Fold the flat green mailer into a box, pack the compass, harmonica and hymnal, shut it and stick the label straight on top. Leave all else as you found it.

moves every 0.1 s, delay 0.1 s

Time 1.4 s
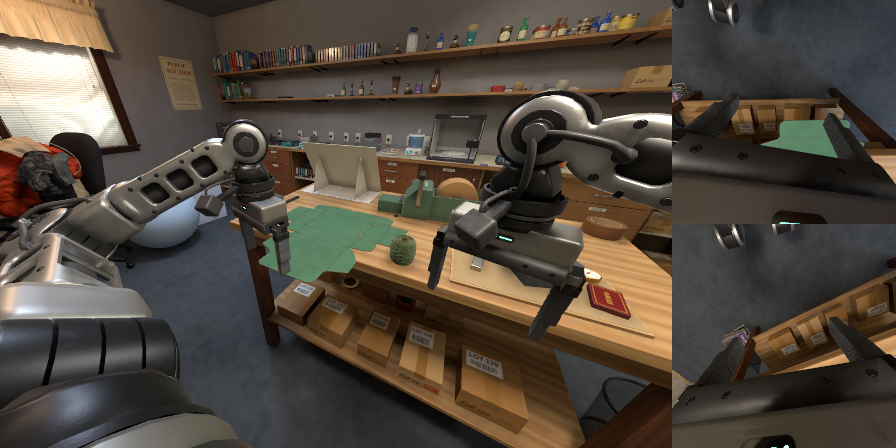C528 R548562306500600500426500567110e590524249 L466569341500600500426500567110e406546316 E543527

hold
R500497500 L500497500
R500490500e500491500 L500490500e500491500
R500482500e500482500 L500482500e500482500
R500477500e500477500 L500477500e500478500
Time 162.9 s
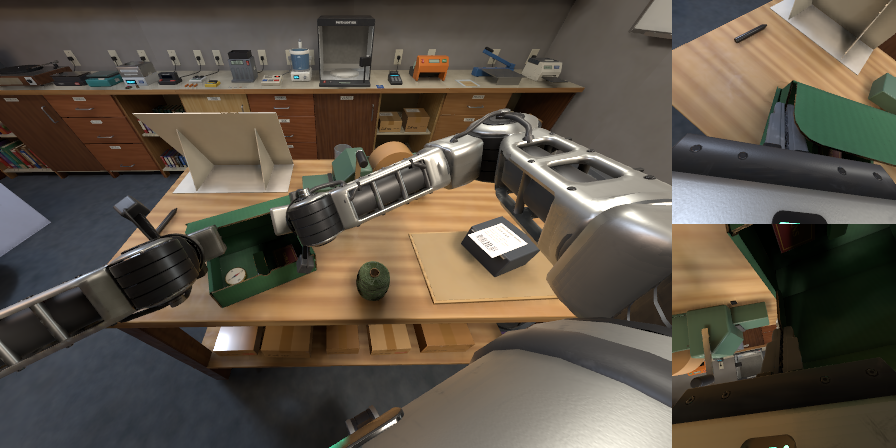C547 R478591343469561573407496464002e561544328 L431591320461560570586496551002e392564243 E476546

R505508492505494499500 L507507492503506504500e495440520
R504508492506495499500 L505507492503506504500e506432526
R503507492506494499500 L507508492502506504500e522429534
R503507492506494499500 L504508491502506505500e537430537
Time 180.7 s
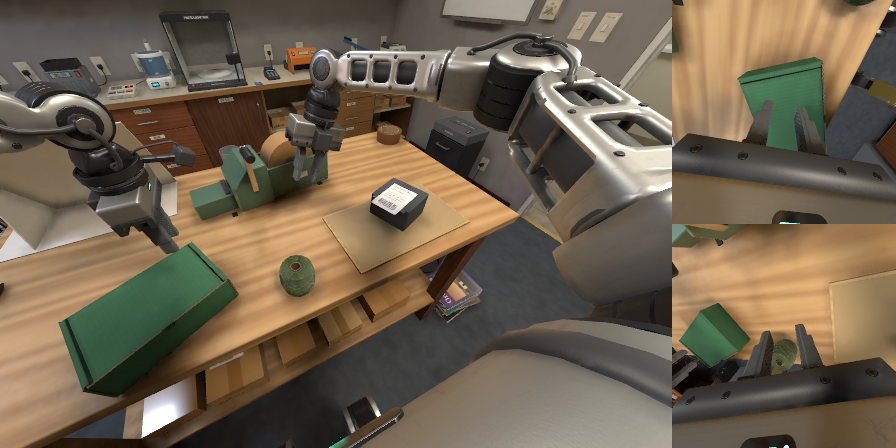C547 R482580360470594484584534542030e558523328 L427582313500600501545501411030e396506251 E476546

R500510500e500514500 L500510500e500513499
hold
hold
hold
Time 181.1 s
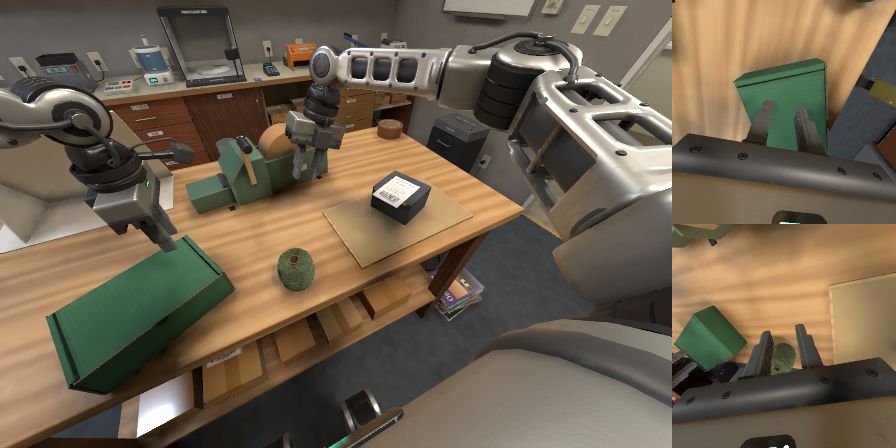C547 R482578360470594484584534542030e558524328 L427581313500600501545501411030e395507251 E476546

hold
hold
E510500
E533500
E560500
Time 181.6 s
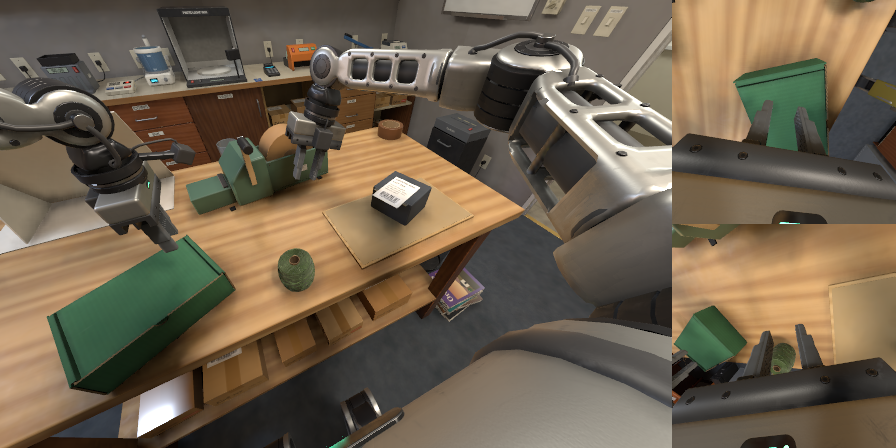C547 R483579360470594485584534542030e559524328 L428581314500600501545501411030e396507252 E476546

E573500
E565500
hold
hold
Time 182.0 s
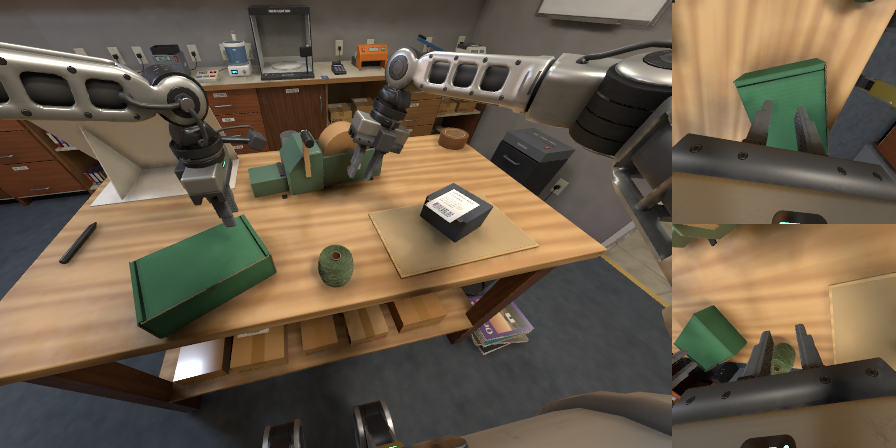C547 R518579361467594493592534518030e583524309 L453581330500600501519501402030e405507279 E492546

hold
hold
hold
hold
hold
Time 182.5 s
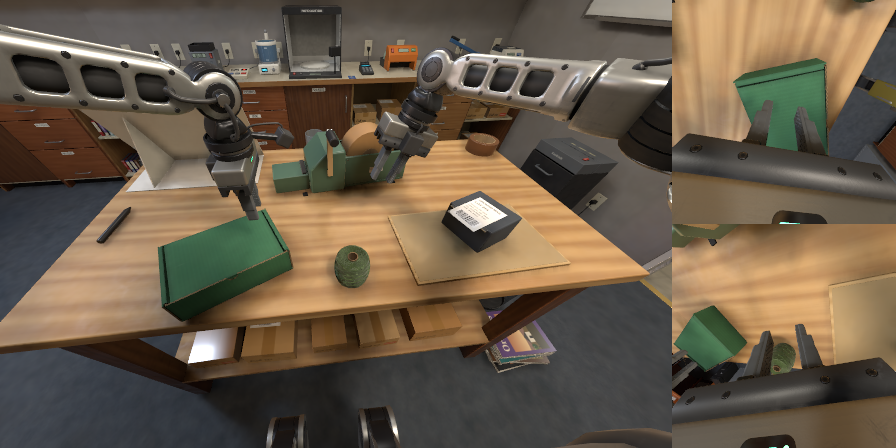C547 R527579359466594495593534512030e588524304 L459581333500600501513501401030e409507285 E495546

L482497489500495500500
R504500498500502501500 L465493477500490500500
R521496486501513505500 L457492473500488500500
R540493475502525511500 L458492473499489500500
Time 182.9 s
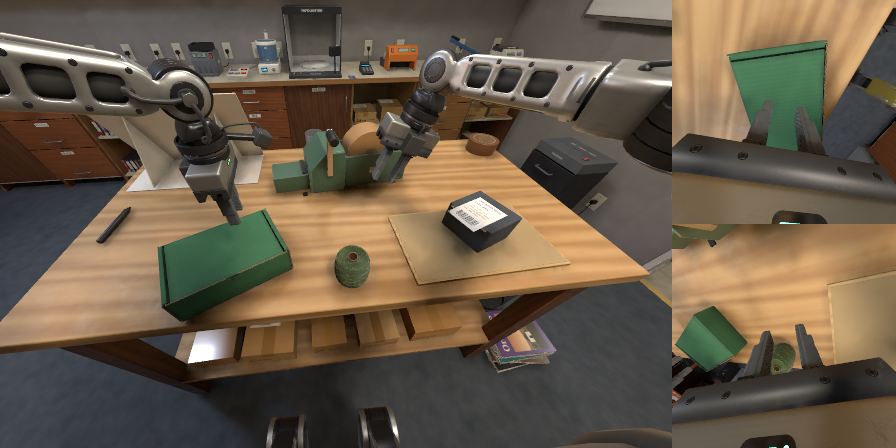C547 R531578357463593498593537504030e595524300 L447579326500600501525501403030e398506276 E495546

R551491469503531514500e571502440 L460491472499489500500
R551492467503532514500 L460492472499489500500e467511461
R549496468504531513500 L458493473499488500500e470516461
R550501469506531512500 L458492473499488501500e473517459
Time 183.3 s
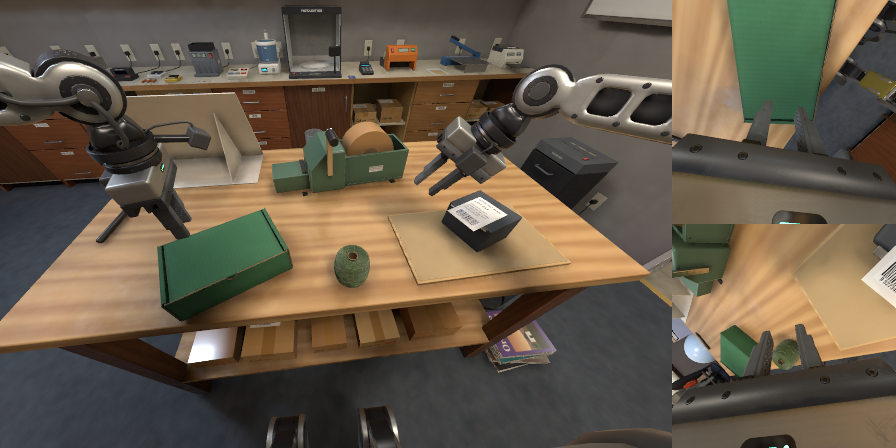C547 R550575345451584521579553470030e617525280 L432576315501600501539500408030e387508263 E495546

R551507468508532511500 L459492473499489501500e475523458
R551512468509532511500 L461493475499490501500
R551514468509531510500 L475496484499493501500
R548513470509529509500 L491498495
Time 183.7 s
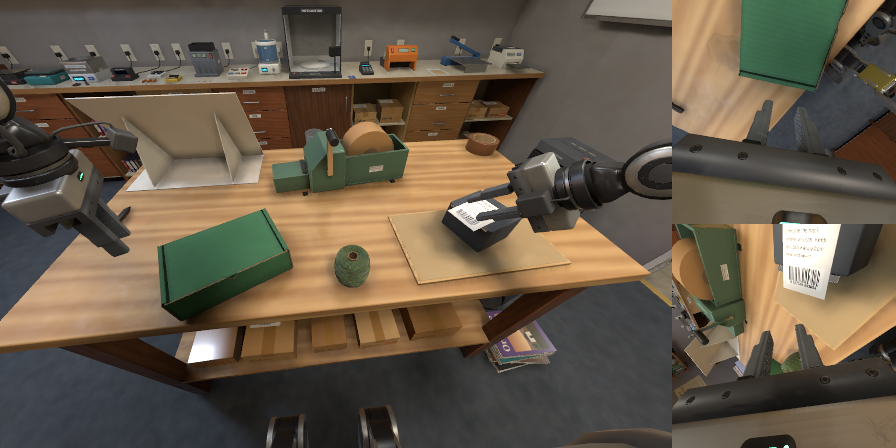C547 R572578332455571554547570447030e631535243 L415573304500600500553500415030e376518245 E495546

R530509481505518506500
R510503494
hold
hold
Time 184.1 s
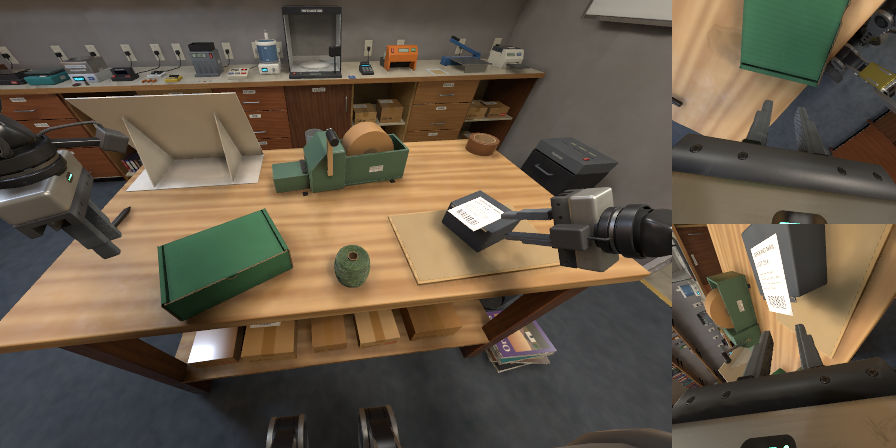C547 R583581325464564568530577443030e630540221 L414572303500600500554500416030e375519243 E495546

R500510502509500504500
R499519503517500508500
R500514501512500506500e499497493
R501504500504501502500e501489503
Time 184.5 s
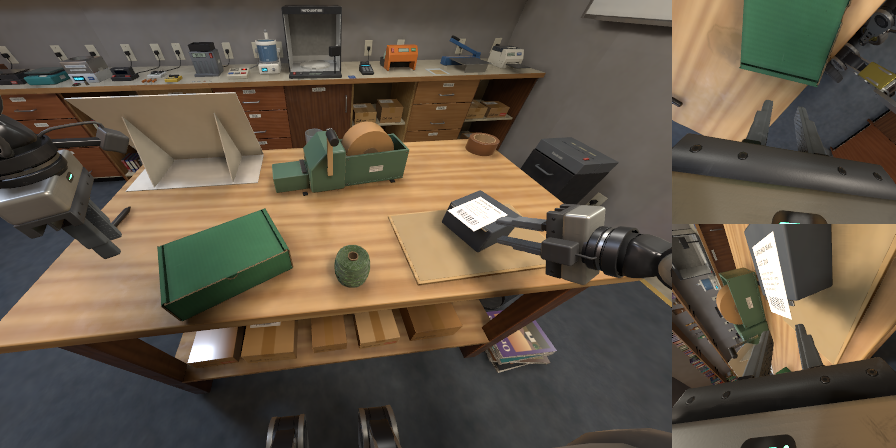C547 R582586326459550576523587456030e629540218 L414572303500600500554500416030e375519243 E495546

Re502485507
R499501500500500500500e502486507
R500500500e502487506 Le500498499
Re501486506
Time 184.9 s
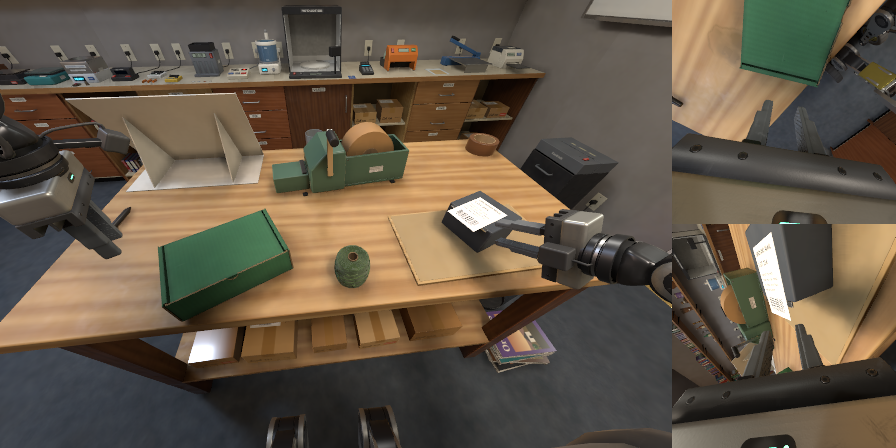C547 R582587326460550577523587456030e630535220 L414573303500600500554500416030e375519243 E495546

Re501487505
Re501487505
R500502501501500501497
R499509503508500504497e502495511
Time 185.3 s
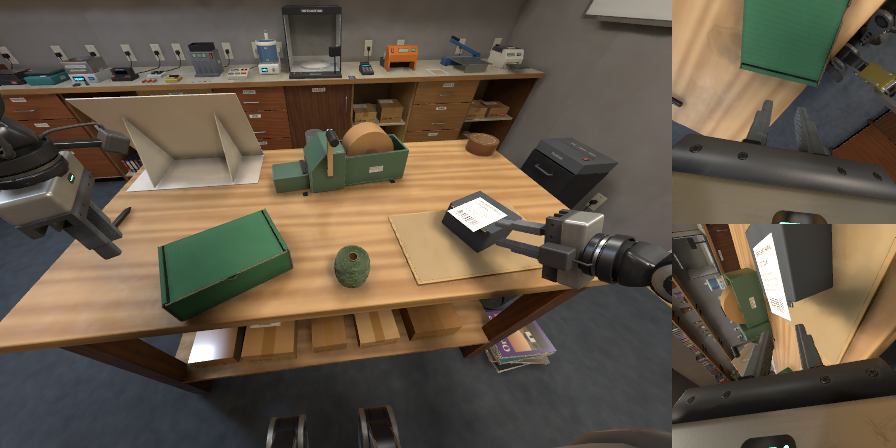C547 R582587326459549577523587457029e630529224 L414573303500600500554500416030e375518243 E495546

R498517505516500508500
R498520506518500510500
R496517507517500509500
R493510513512500506500
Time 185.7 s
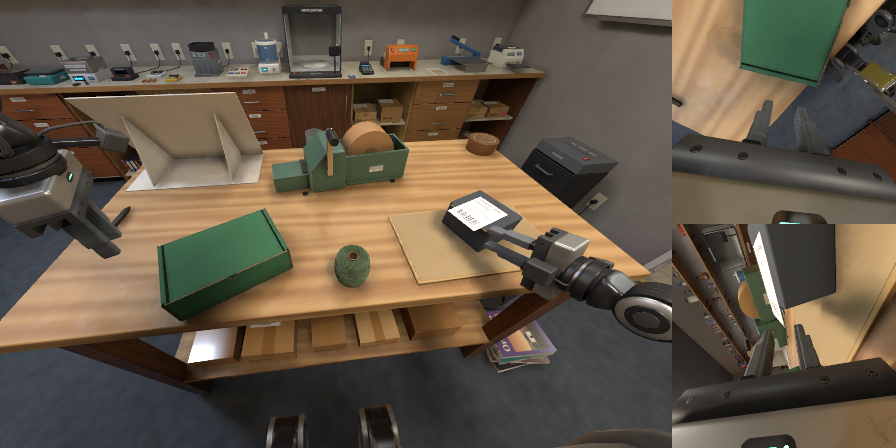C547 R581593328455526585512596476027e631530232 L414572303500600500554500416030e375518243 E495546

R490503519505500502495
R489499523
R489499522501500500500
R493500514
